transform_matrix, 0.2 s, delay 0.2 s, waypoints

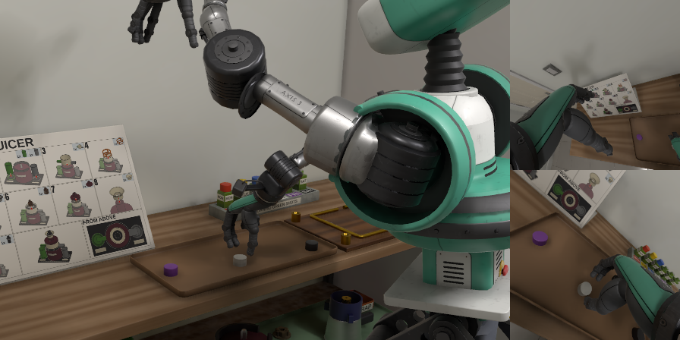R 479 -128 48, 0 0 -100, 94 -34 0, 41, tips 15 18 125, 24 75 125, 6 75 125, -10 40 66, -21 39 60. L 596 -13 493, 0 0 -100, -100 0 0, 96, tips 15 12 123, 21 -106 124, 4 -106 125, -13 -107 122, -28 -104 102. Base. Camera -231 1146 637, 45 -85 -27, -87 -48 4
right matrix: 0.340 0.940 -0.005 0.479 0.940 -0.340 0.001 -0.128 -0.001 -0.005 -1.000 0.048; gripper: 0.041; thumb: 0.015 0.018 0.125; index: 0.024 0.075 0.125; middle: 0.006 0.075 0.125; ring: -0.010 0.040 0.066; little: -0.021 0.039 0.060
left matrix: 0.000 -1.000 -0.004 0.596 -1.000 0.000 -0.002 -0.013 0.002 0.004 -1.000 0.493; gripper: 0.096; thumb: 0.015 0.012 0.123; index: 0.021 -0.106 0.124; middle: 0.004 -0.106 0.125; ring: -0.013 -0.107 0.122; little: -0.028 -0.104 0.102
base: 0.000 0.000 0.000

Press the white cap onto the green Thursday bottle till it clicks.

right matrix: 0.336 0.942 -0.007 0.479 0.942 -0.336 0.004 -0.125 0.002 -0.008 -1.000 0.026; gripper: 0.027; thumb: 0.015 0.028 0.125; index: 0.024 0.067 0.125; middle: 0.006 0.067 0.125; ring: -0.011 0.040 0.066; little: -0.021 0.039 0.059
left matrix: 0.000 -1.000 -0.001 0.596 -1.000 0.000 0.000 -0.013 0.000 0.001 -1.000 0.494
